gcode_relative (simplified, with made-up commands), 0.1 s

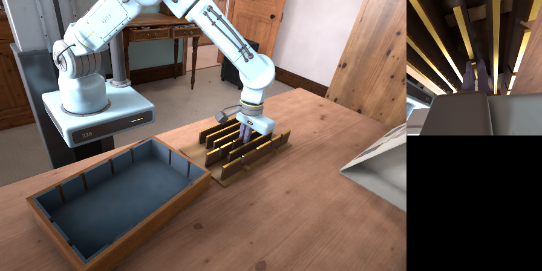R 567 279 48, 0 0 -100, 100 3 0, 5. Camera 938 -234 460, -60 57 -56, 64 77 9

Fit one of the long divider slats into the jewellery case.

G91 G1 X0.1 Y-0.1 Z3.1 A0.0 B0.0 C0.0 S0.3
